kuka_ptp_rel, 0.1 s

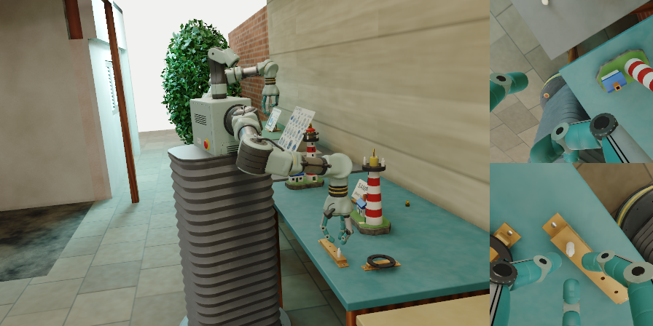R joints 104 117 -120 114 -130 91 60, 173 -581 81, 0 1 -100, -5 100 1, 25, tips 0 -20 146, 18 10 146, -17 10 147. L joints 132 56 -120 89 -108 120 -29, 473 400 387, -1 0 -100, 96 -28 -1, 76, tips 0 -26 104, 49 -28 147, -49 -28 146. Torso joints 415. Base. Camera -572 -1572 643, 39 89 -23, 91 -41 -7

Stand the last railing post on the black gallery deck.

R: GRIP(24.8)
L: PTP_REL {A1 0.04, A2 0.04, A3 0.00, A4 0.08, A5 -0.01, A6 0.02, A7 0.04}
L: GRIP(75.9)
